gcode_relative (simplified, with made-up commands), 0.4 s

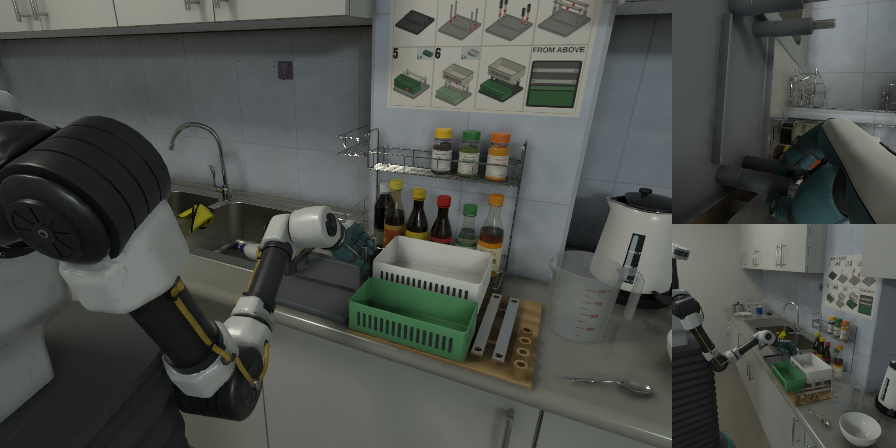R 575 -325 930, 33 -63 -70, 89 45 2, 14, tips 15 33 125, 20 63 125, 4 61 126, -12 56 122, -27 58 109. Base. Camera -266 -457 1376, 90 21 -38, 22 -98 -1

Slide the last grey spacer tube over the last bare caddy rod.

G91 G1 X0.0 Y0.0 Z0.0 A0.0 B0.0 C0.0 S15.8
M100 (thumb) -1.0 -12.6 2.7
M100 (index) -0.4 8.1 1.8
M100 (middle) -0.4 5.4 1.0
M100 (ring) 0.0 2.0 0.0
M100 (little) -0.1 2.0 0.0
